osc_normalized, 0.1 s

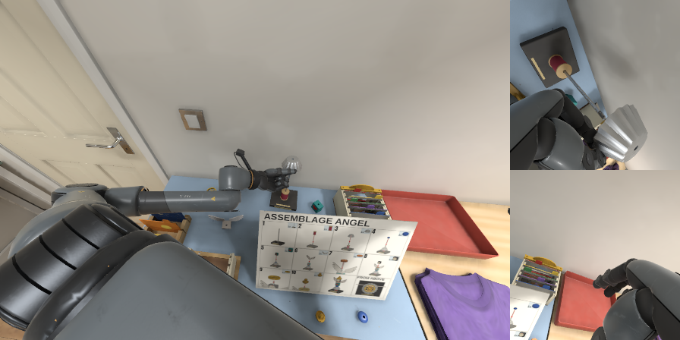R 400 -307 430, 0 0 -100, 100 0 0, 96, tips 17 -13 122, 29 106 123, 6 107 125, -18 107 121. L 516 107 240, 59 -77 24, -28 9 96, 0, tips 16 -40 123, 24 -49 124, 6 -45 63, -14 -43 56. Base. Head 29 49. Camera 118 38 697, 57 31 -76, 48 -88 0

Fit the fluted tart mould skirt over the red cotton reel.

[0.000, 0.000, 0.000, 0.000, 0.000, 0.000, -1.00, 0.000, 0.000, 0.000, 0.000, 0.000, 0.000, 0.000, 0.000, 0.000, 0.000, 0.000, 0.000, -0.005, -0.003, -0.021, 0.014, -0.025, 0.000, 1.00, 0.000, 0.000, 0.000, 0.000, 0.000, 0.000, 0.000, 0.000, 0.000, 0.000, 0.000, 0.000, 0.000, 0.000, 0.000, 0.000, 0.000]
